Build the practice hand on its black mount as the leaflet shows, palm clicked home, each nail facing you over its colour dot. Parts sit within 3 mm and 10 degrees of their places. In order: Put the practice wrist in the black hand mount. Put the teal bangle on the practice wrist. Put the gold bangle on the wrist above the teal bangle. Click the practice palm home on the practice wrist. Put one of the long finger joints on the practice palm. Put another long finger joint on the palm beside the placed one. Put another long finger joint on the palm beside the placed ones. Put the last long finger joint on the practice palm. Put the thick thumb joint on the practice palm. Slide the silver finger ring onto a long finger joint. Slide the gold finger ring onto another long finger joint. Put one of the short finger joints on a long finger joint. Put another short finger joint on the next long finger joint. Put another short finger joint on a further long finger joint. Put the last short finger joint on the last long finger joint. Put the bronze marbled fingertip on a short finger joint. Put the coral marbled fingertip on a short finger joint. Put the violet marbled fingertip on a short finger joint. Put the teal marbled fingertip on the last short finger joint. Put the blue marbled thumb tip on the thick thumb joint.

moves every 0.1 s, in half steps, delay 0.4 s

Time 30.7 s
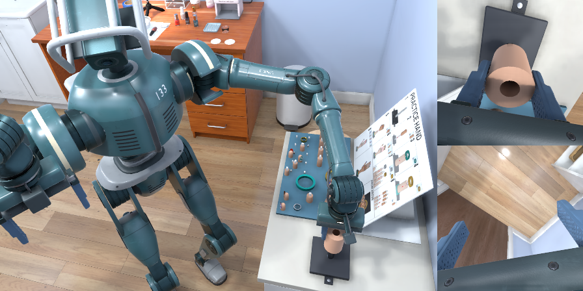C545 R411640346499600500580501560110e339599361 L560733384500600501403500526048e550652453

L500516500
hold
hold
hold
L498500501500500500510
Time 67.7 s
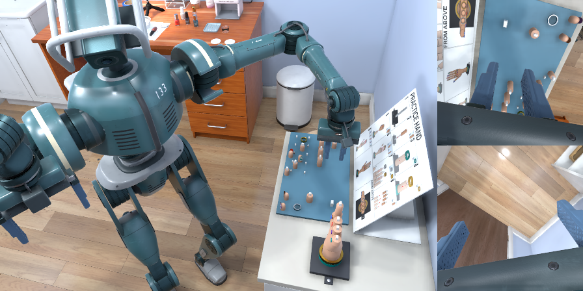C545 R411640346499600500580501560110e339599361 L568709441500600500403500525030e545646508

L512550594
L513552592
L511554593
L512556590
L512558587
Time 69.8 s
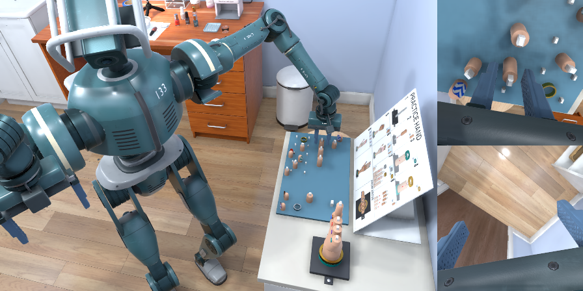C545 R411640346499600500580501560110e339599361 L573751496500600500403500526030e530645529

L500500500500500500482
hold
hold
hold
L500496500
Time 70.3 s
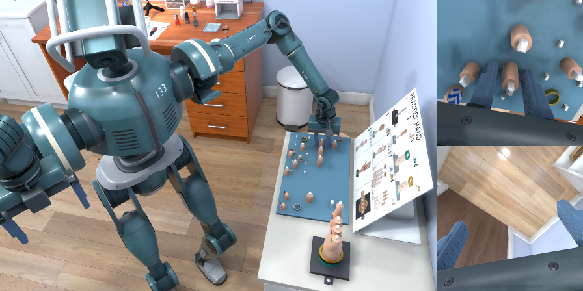C545 R411640346499600500580501560110e339599361 L573754496500600500403500526030e531646527

L500480500500500500493
L500460496500500500504
L498438480
L495422462
L492418445e484500516
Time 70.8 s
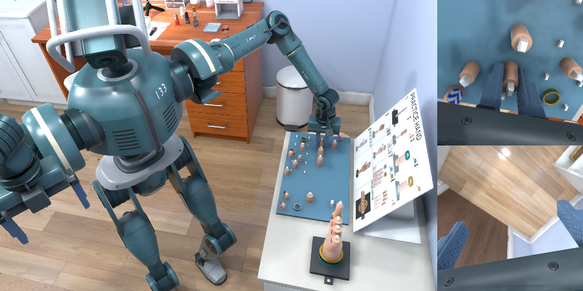C545 R411640346499600500580501560110e339599361 L573754496500600500403500526017e531646527

L491420431
L492424420
L490428416
L488432413
L488436410
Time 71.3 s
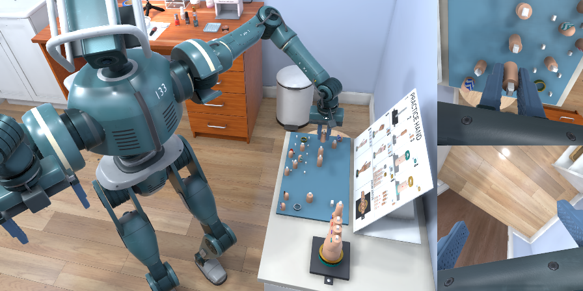C545 R411640346499600500580501560110e339599361 L572737489500600500403500526017e525644533

L488440410
L489442407
L488446406
L487448404
L487450404
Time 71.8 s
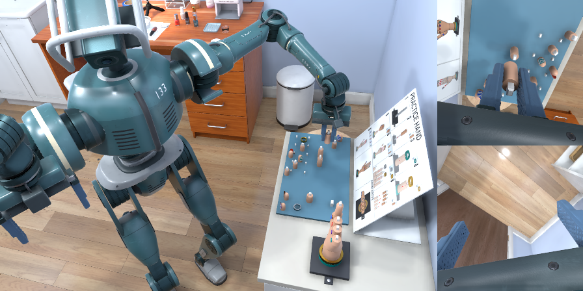C545 R411640346499600500580501560110e339599361 L570717466500600500403500526017e531645527

L489452403
Re498500501 L488458401e537488415
L486462398
L488464397
L487470395
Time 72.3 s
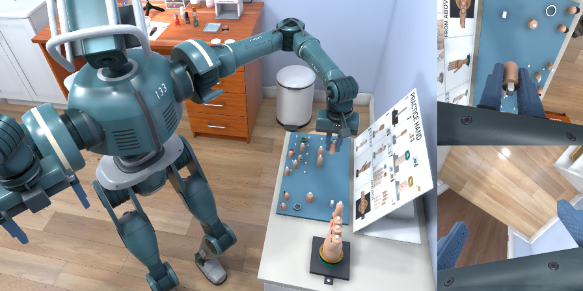C545 R411640346499600500580501560110e339599361 L567701440500600501403500526017e544645510

L487482395
L487496395
L486522402
L490544416
L495552450
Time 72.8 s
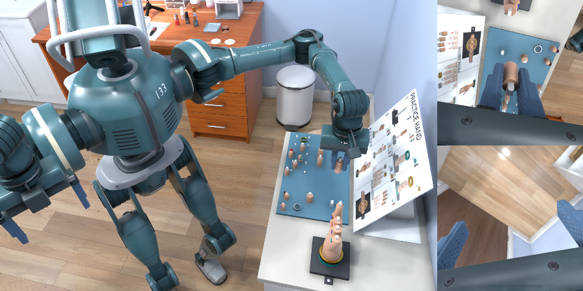C545 R411640346499600500580501560110e339599362 L564691411500600501403500526017e552642484

L498548480497498499500
L500530496
hold
hold
hold
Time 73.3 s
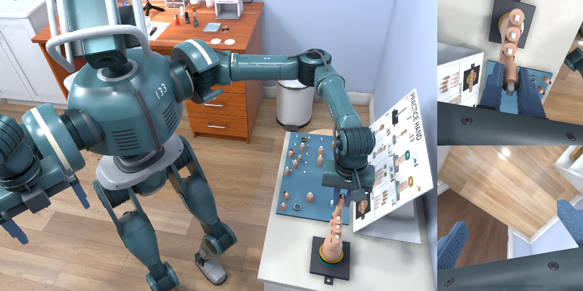C545 R411640346499600500580501560110e339599362 L561697388500600501403500526017e552644461

L502518499
L502534499e500506496
L500536500503498501500
L499526498
L498520501500500500500
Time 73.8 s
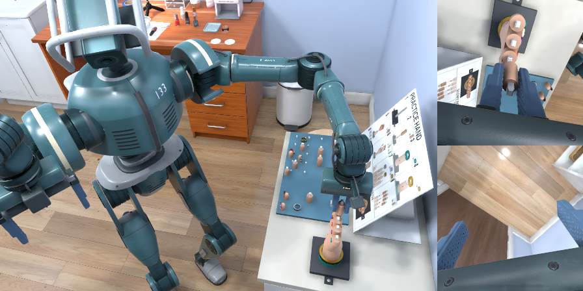C545 R411640346499600500580501560110e339599362 L561701387501600500403501525017e552646461

L500516500
hold
hold
L500502500500500500510
L500502500500500500507
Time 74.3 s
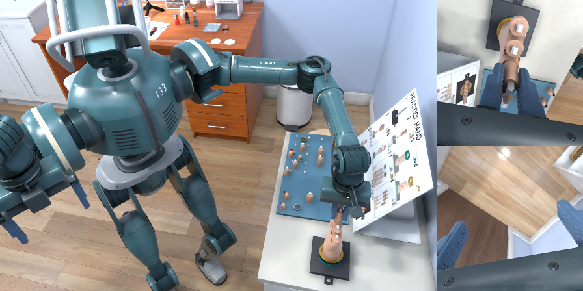C545 R411640346499600500580501560110e339599361 L561709387500600501403500524017e552648460

hold
hold
L500496500
L500478500
L499458503
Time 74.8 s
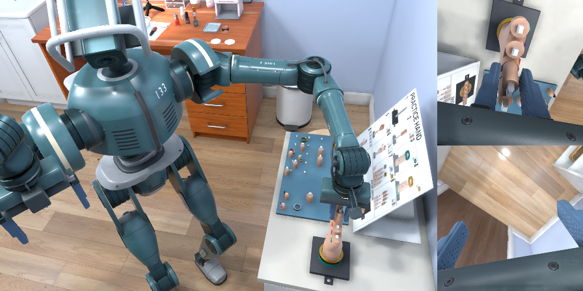C545 R411640346499600500580501560110e339599361 L561710387500600501403500524024e552648460

L500442512
L504436528
L508458560
L511488588500500500506
L512510599
L510524600
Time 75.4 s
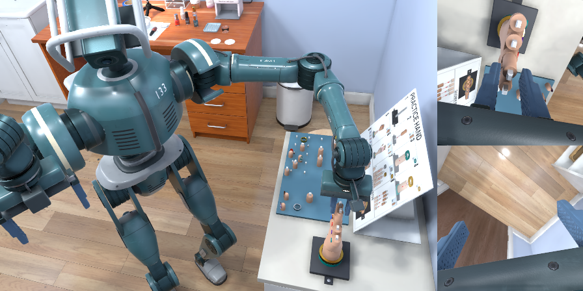C545 R411640346499600500580501560110e339599361 L561702388500600500403500524024e552645462

L509534598
L511538597
L512540594
L510542595
L510544595
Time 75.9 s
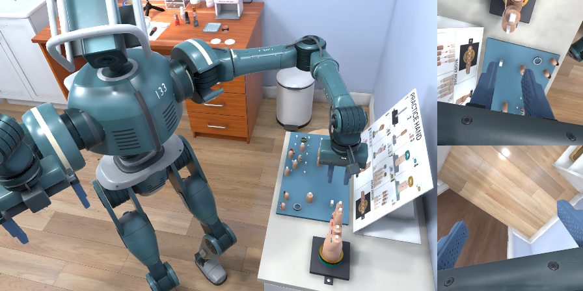C545 R411640346499600500580501560110e339599361 L563699411501600500403501524030e552644484

L511546593
L510548591
L510550591
L512552590
L511552588
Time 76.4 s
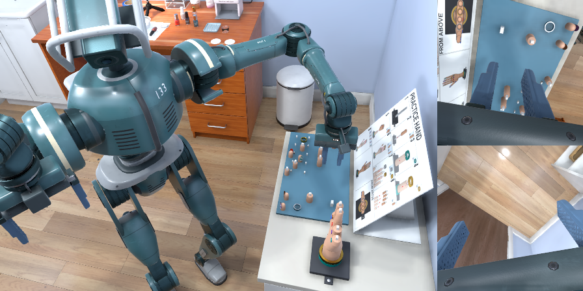C545 R411640346499600500580501560110e339599361 L566711437500600500403500524030e545646508

L509554589e466496542
L511554588e470498536
L510556584e476494527
L508558576e486492515
L506550556e493498508
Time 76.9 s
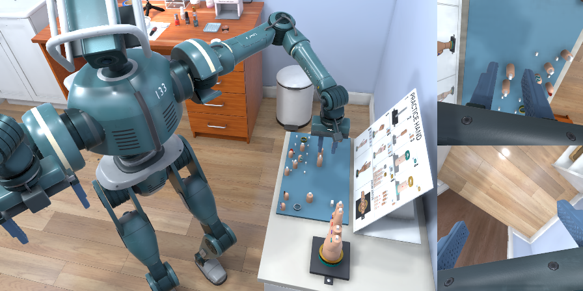C545 R411640346499600500580501560110e339599362 L568725462500600500403500524030e535644524

L504536536
L503518517
L500506504500502500500
hold
hold
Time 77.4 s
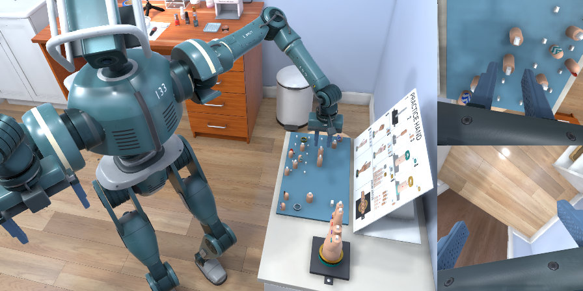C545 R411640346499600500580501560110e339599362 L570740483500600500403500524030e529643530

L500516500500502500500
L500534500500504500500
L502546499
L502546499
L500534500
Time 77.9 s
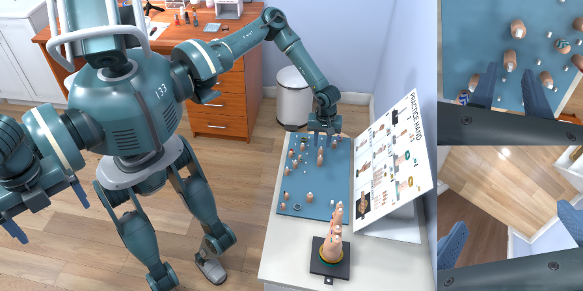C545 R411640346499600500580501560110e339599362 L571742486500600500403500525030e529643529

L498520501
hold
hold
L500500500500500500482
hold
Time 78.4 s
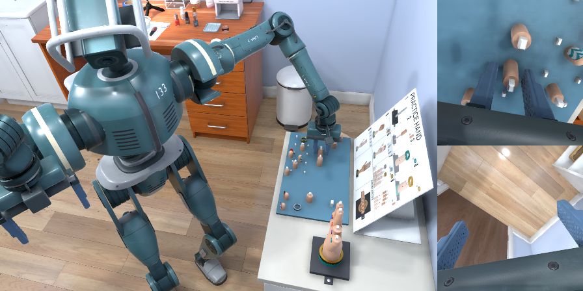C545 R411640346499600500580501560110e339599362 L571753486500600500404500527030e534646524

hold
hold
L500496500
L500480500
L500460496500500500493
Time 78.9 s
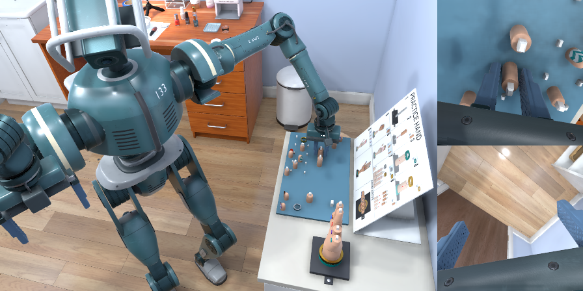C545 R411640346499600500580501560110e339599362 L571754486500600500404500527019e535646523

L498438480500500500504
L497422463
L494418444
L491422431
L490426421
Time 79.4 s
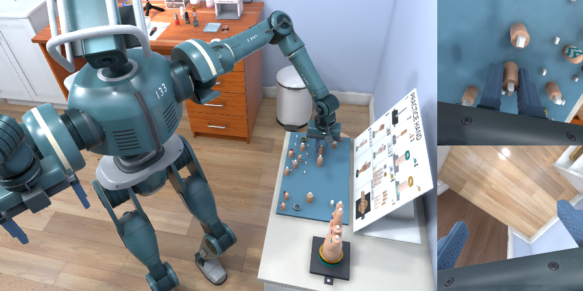C545 R411640346499600500580501560110e339599362 L571749485500600500404500527017e533645526

L490430414
L489434412
L488438410
L490442409
L489444407500498500500
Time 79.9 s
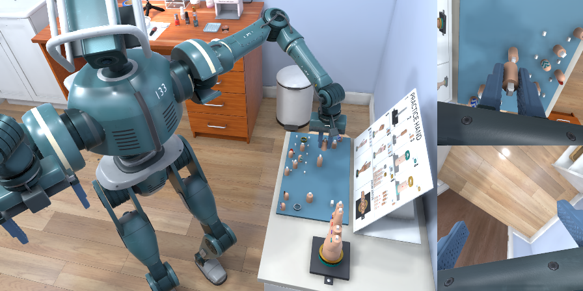C545 R411640346499600500580501560110e339599362 L569728469500600500404500527017e532644527

L488444406
Re502500499 L488448406e538494426
L489452403
L489452403
L488456401
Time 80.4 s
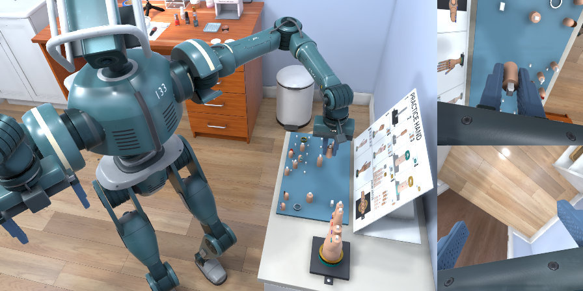C545 R411640346499600500580501560110e339599362 L566711444500600500403500526017e542646514

L487460399
L488464397
L488470397
L487480395
L486494398
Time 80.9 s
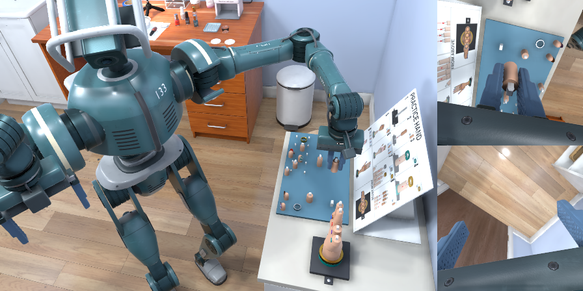C545 R411640346499600500580501560110e339599361 L563697418500600501403500526017e551644491

L490524416
L494550444
L499558473
L501550493
L500530500
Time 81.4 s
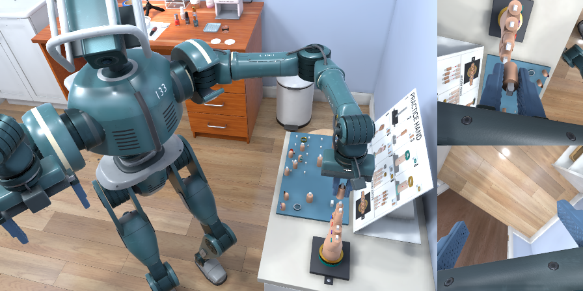C545 R411640346499600500580501560110e339599361 L560690389500600501403500526017e552641462

L501510502
hold
hold
L501518502
L501534502500498500500
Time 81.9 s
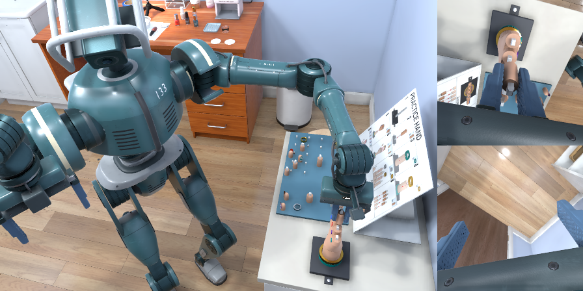C545 R411640346499600500580501560110e339599361 L559702381500600500403500526017e551646455

L500534500e500506496
L500526500
L500518500
L500514500
L500510500
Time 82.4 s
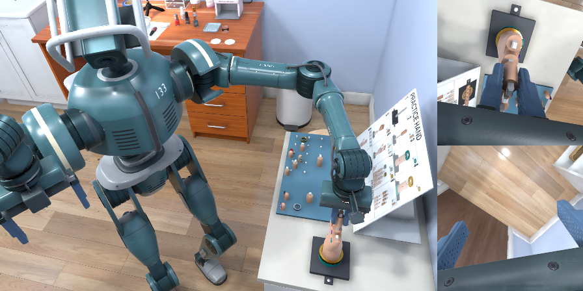C545 R411640346499600500580501560110e339599361 L560706381500600500403500525017e551648455

hold
hold
hold
L500502500500500500510
L500502500500500500507
hold
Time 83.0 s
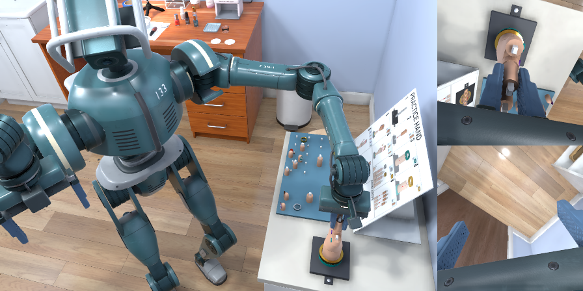C545 R411640346499600500580501560110e339599362 L560711381501600500403500525017e550649455

hold
L500488500
L500468500
L501448506
L502432520
L504438544
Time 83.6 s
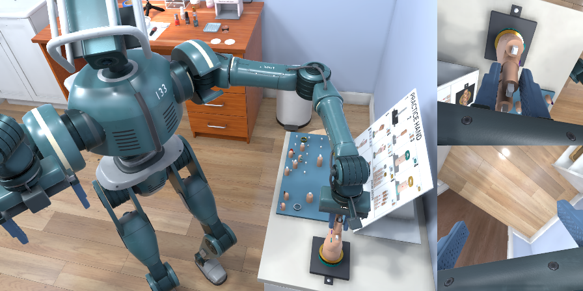C545 R411640346499600500580501560110e339599362 L559711381501600500403500525024e550649455

L507460574
L510486595500500500506
L512504603
L511518602
L510526600
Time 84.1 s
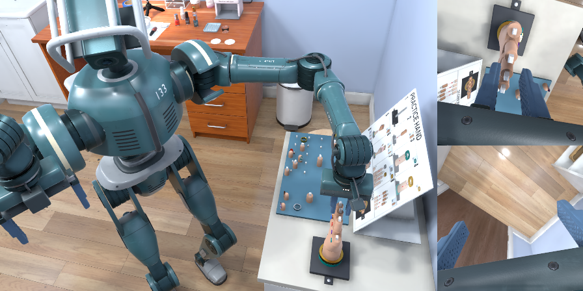C545 R411640346499600500580501560110e339599362 L560697386501600500403501525024e552644460

L509530598
L509534598
L511538597
L510542595
L508544592
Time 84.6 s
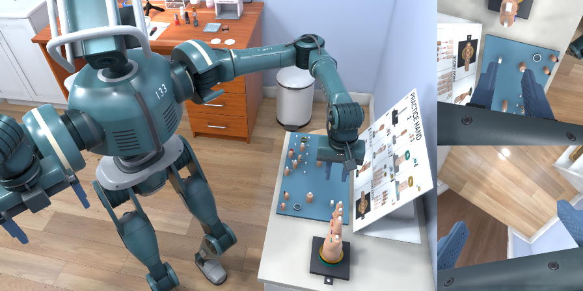C545 R411640346499600500580501560110e339599362 L562699413501600500403501525030e552645487

L510548591
L512552590
L510554586
L509558585
L508562580
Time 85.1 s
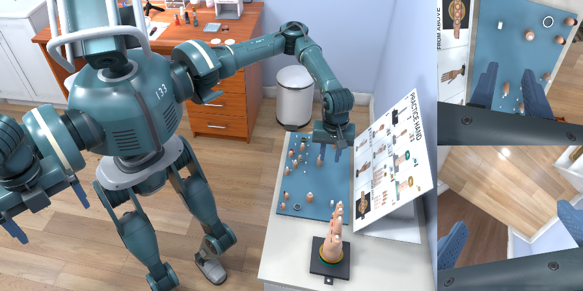C545 R411640346499600500580501560110e339599362 L565710440500600500403501525030e543646511

L507570574
L507576565
L505570550
L503556526
L500536509
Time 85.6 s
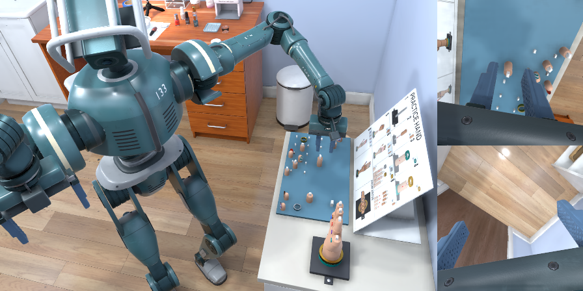C545 R411640346499600500580501560110e339599362 L567725464500600500403500525030e533644525

L499514503
hold
hold
hold
L502516499
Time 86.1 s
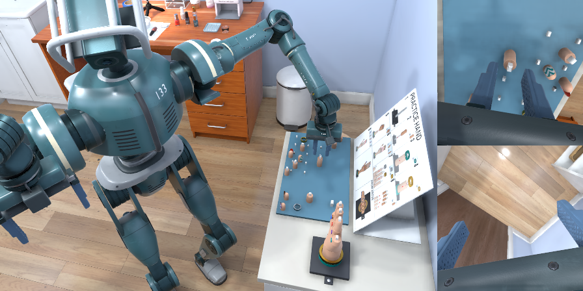C545 R411640346499600500580501560110e339599362 L568742474500600500403500525030e533644525

L503534501500502500500
L501546502
L498546501
L500534500
L500520500
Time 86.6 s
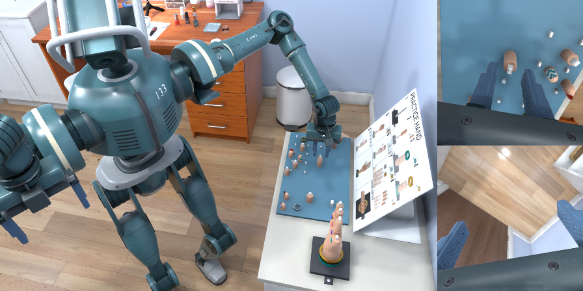C545 R411640346499600500580501560110e339599362 L568745475500600500403500525030e534645524

hold
L500502500
hold
L500500500500500500482
hold
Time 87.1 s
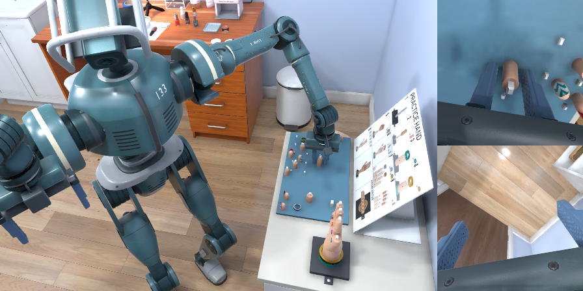C545 R411640346499600500580501560110e339599362 L568754475500600500403500526030e538647520

hold
hold
hold
L501500502500500500493
L500490500500500500504
L499472498
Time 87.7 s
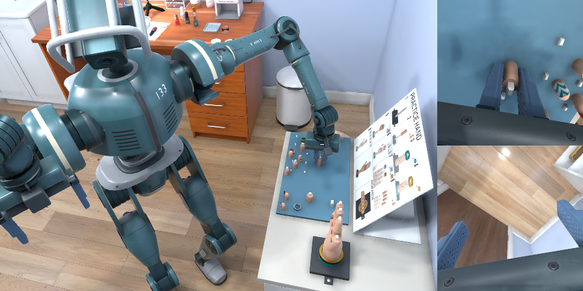C545 R411640346499600500580501560110e339599362 L568754475500600500403500526017e538647520

L497454483
L495440459
L493434439
L491430427
L491430423
L492432420
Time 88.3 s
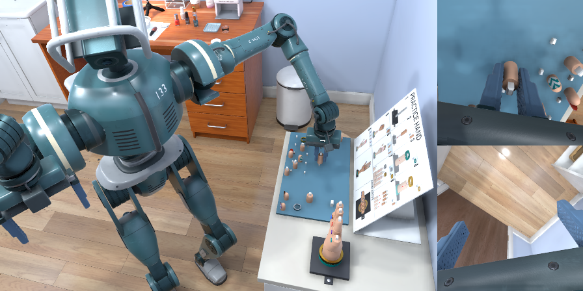C545 R411640346499600500580501560110e339599362 L568746472500600500403500526017e536646522

L491434418
L490434416e531502453
Re500496500 L491436415e532496443
L491438415
L490438414
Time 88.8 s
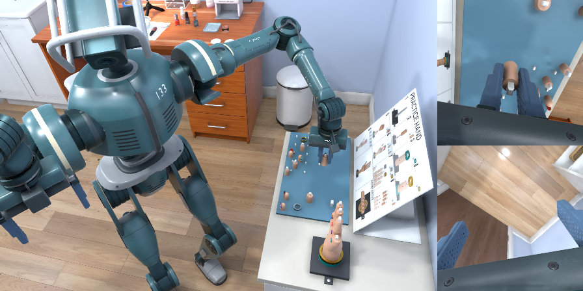C545 R411640346499600500580501560110e339599362 L566727452501600500403500526017e539647518

L490440414
L491442411
L488444410
L488446410
L489448407e511480409
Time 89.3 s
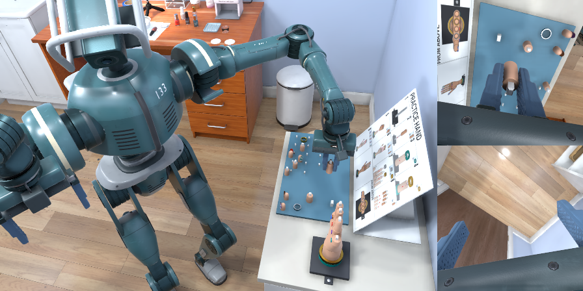C545 R411640346499600500580501560110e339599362 L563709428500600500403500526017e547646503

L490454405e505476403
L489460403e498476402
L489474403
L490490400
L490520414
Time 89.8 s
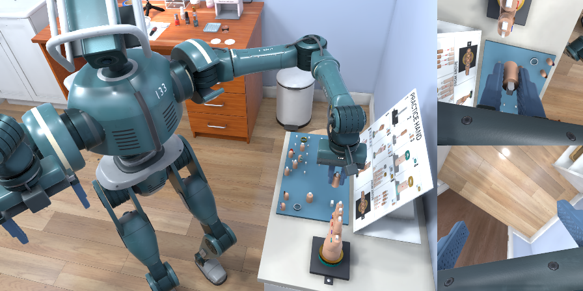C545 R411640346499600500580501560110e339599362 L561694403500600500403500526017e553642479

L494560444500498500500
L498574471
L500564491
L500540500
L501516502
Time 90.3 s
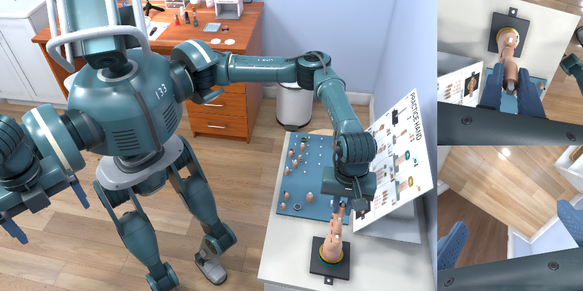C545 R411640346499600500580501560110e339599362 L558693377500600501403500525017e550639453

L501504502
hold
hold
L500518500
L500534500
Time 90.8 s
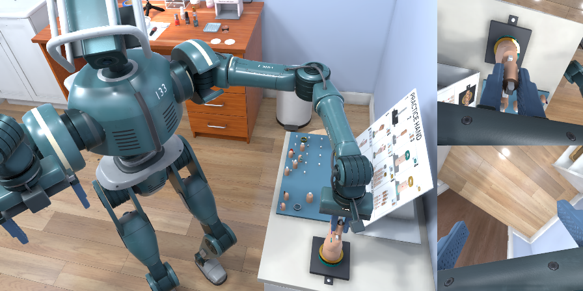C545 R411640346499600500580501560110e339599362 L558704375500600501403500525017e549645449

L500534500
L500526500
L500520500
L500514500
L500508500
hold
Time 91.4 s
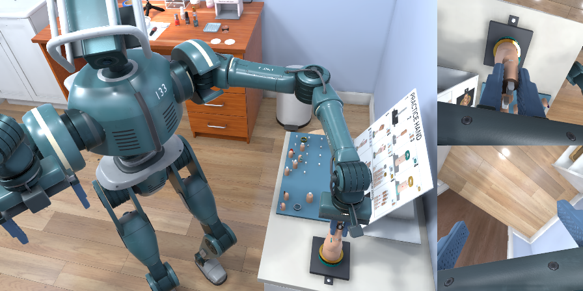C545 R411640346499600500580501560110e339599362 L558710375500600501403500525017e549648449

hold
L500502500500500500510
L500502500500500500507
hold
hold
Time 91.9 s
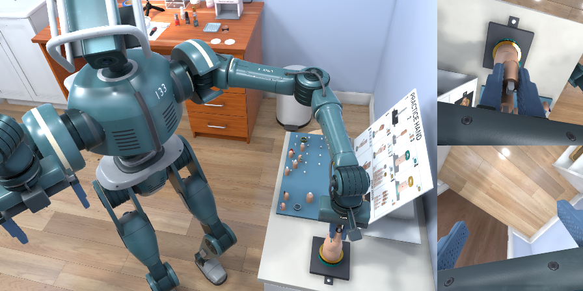C545 R411640346499600500580501560110e339599362 L558713375500600500403500525017e549649448

L500488500
L500468500
L499440503500490500500
L499414510500474500500
L497416531500464500500
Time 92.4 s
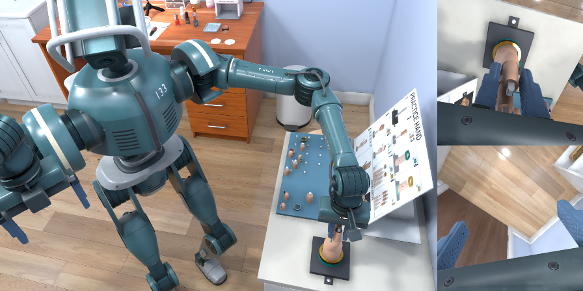C545 R411640346499600500580501560110e339599362 L558713375500600501403500525024e549649449

L496440562500458500500
L495476585501454502509
L494512595501450502500
L492538596501450502500
L492554592501452502500e501512591
